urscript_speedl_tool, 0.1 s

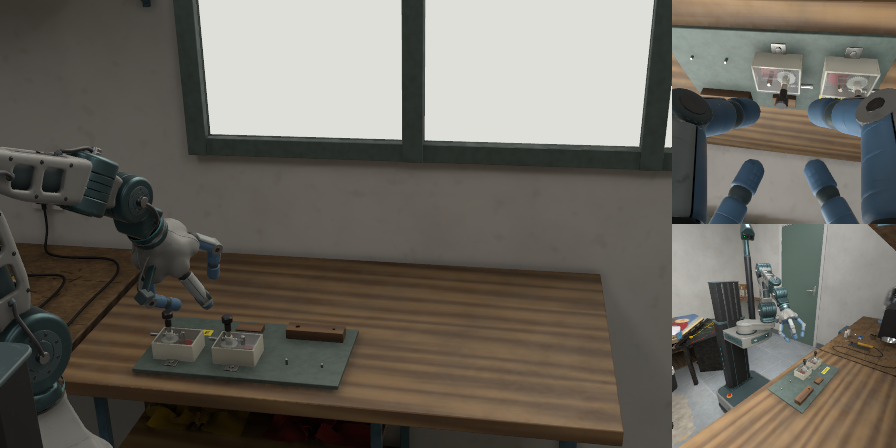R -261 656 1333, 25 82 51, -59 -29 76, 59, tips 0 -39 157, 39 0 157, 0 39 157, -39 0 157. Camera 853, -1 38 92, 100 3 0

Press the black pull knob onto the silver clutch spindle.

halt
